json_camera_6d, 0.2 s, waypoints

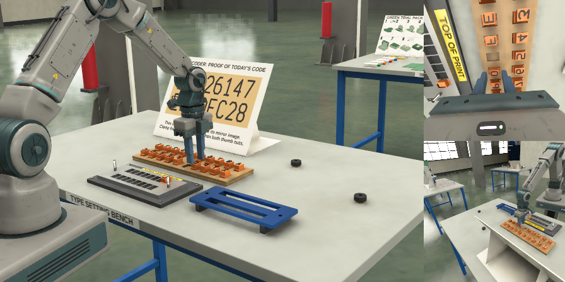R -46 45 1509, 5 95 29, 66 -25 70, 33. Base. Camera 535, -5 -95 -29
{"arm": {"position": [-0.046, 0.045, 1.509], "rotation": [-0.745, -0.156, 0.648, 0.665, -0.253, 0.703], "gripper": 0.033}, "base": [0.000, 0.000, 0.000]}

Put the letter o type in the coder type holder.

{"arm": {"position": [-0.045, 0.055, 1.512], "rotation": [-0.739, -0.158, 0.655, 0.671, -0.251, 0.698], "gripper": 0.033}, "base": [0.000, 0.000, 0.000]}
